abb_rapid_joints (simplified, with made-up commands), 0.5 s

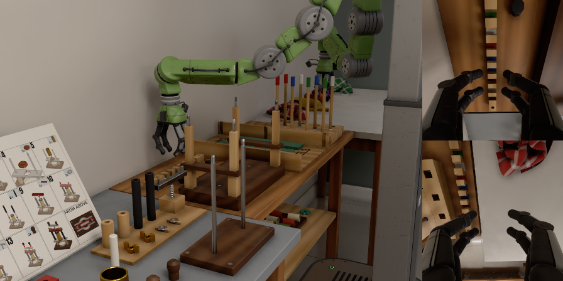R joints 50 2 1 112 115 154 155, 305 -462 908, 0 0 -100, -1 -100 0, 55, tips 19 -35 147, 18 35 147, -18 35 147, -18 -35 147. L joints 27 22 16 55 143 113 114, 523 428 849, -1 0 -100, -100 4 1, 34, tips 18 25 146, 18 -25 146, -18 -25 146, -18 25 146. Torso joints 809. Base. Camera -353 1713 1301, 48 -84 -26, -87 -49 -2
T_ROB_R: MoveAbsJ [50.0,2.2,1.5,111.8,115.0,153.9,155.4], v10, fine, tool0;
T_ROB_R: g_MoveTo 54.5;
T_ROB_R: Set_thumb [18.6,-35.1,146.7];
T_ROB_R: Set_index [18.4,35.4,146.9];
T_ROB_R: Set_middle [-18.4,34.8,146.7];
T_ROB_R: Set_ring [-18.4,-35.2,146.7];
T_ROB_L: MoveAbsJ [27.3,21.7,15.6,54.7,142.7,112.7,113.6], v10, fine, tool0;
T_ROB_L: g_MoveTo 34.2;
T_ROB_L: Set_thumb [18.4,25.4,146.3];
T_ROB_L: Set_index [18.4,-24.7,146.5];
T_ROB_L: Set_middle [-18.4,-24.9,146.2];
T_ROB_L: Set_ring [-18.4,25.0,146.3];
Set_torso [809.2];
Set_base [0.0,0.0,0.0];

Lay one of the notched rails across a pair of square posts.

T_ROB_R: Set_thumb [18.6,-35.2,146.7];
T_ROB_R: Set_index [18.4,35.5,146.8];
T_ROB_R: Set_middle [-18.4,35.3,146.6];
T_ROB_R: Set_ring [-18.4,-35.8,146.5];
T_ROB_L: MoveAbsJ [27.7,24.2,11.2,51.5,147.0,105.0,119.2], v60, fine, tool0;
T_ROB_L: g_MoveTo 34.6;
T_ROB_L: Set_thumb [18.4,24.9,146.0];
T_ROB_L: Set_index [18.4,-25.3,146.6];
T_ROB_L: Set_middle [-18.4,-25.3,146.1];
T_ROB_L: Set_ring [-18.4,24.8,146.1];
Set_base [-0.1,0.2,0.0];
